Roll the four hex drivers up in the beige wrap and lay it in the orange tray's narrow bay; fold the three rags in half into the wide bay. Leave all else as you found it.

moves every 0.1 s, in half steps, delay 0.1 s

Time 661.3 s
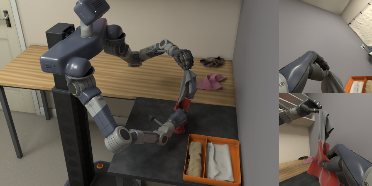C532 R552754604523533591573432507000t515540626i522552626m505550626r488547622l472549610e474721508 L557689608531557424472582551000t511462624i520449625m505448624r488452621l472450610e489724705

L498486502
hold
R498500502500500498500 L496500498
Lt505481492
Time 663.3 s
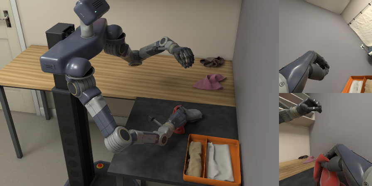C532 R551755604523534591573432507000t515540626i522551626m505550626r488547622l472549610e474722508 L557688613528559425470580552000t514457622i521445625m504443625r487443623l470440611e489723706

R496484496e503488492 L510506559507504515500t500537501i500474500m500475500r501471498l502474497e492478521
R496484496e501490492 L508510555507504517500i499482498m500483498l502485496e495480518
R496482494 L508512549507504517500m500492498l502493498e497482514
R494482494 L507512543505502516500m500495499r500498499e497482514
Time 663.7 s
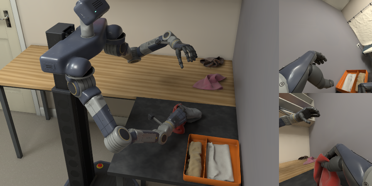C532 R551752603523535591573432508000t515540626i522551626m505550626r488547622l472549610e474720506 L560690626519566427462574556071t515497624i522411626m504412626r488409622l471409608e487719710

R494482494 L505512538505500516500i499499500
R494480494 L504514530507500517500
R497478492 L502516520505500516500t500499500
R497476492500500502500 L501520514505500518500
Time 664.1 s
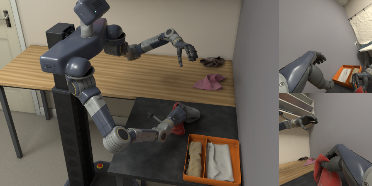C532 R551748602523535591573432508000t515540626i522551626m505550626r488547622l472549610e473718503 L561694634510570429454566559076t515499624i521408626m504409625r488408621l472407608e486716713

R497474492498500504500 L499524512504498520500
R495472492493502508500 L499528510502496520500
R493470489491502509500 L499532508502496522500
R495466488487502513500 L499536508502496524500e496494506
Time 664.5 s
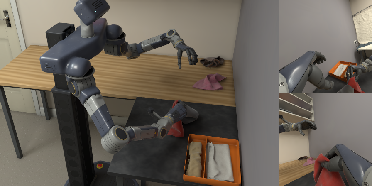C532 R550742600522539590576436509000t515540626i522551626m505550626r488547622l472549610e472714500 L561700637500572431443557560075t515498624i521408626m504409625r488408621l472407608e485714714

R495466488485502515500 L502540506502494524500e494496506
R493466489485504517500 L502542506500494522500e494502502
R495464490483504519500 L500544506498494522500e494504500
R495462490481504519500 L500544506498494524500
